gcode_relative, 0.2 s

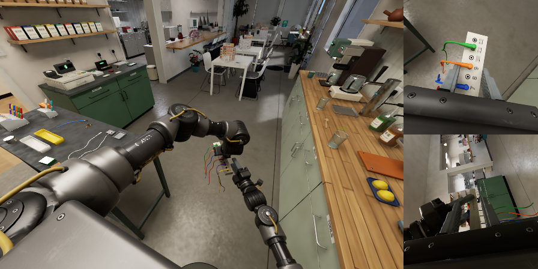R 627 69 108, 77 64 0, 0 0 -100, 38. L 667 159 117, 47 36 -80, 60 -80 0, 39. Head 24 41. Camera 128 34 726, 69 31 -66, 41 -91 0

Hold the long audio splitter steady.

T2 G91 G1 X0.0 Y0.0 Z0.0 A0.0 B0.0 C0.0 S0.0
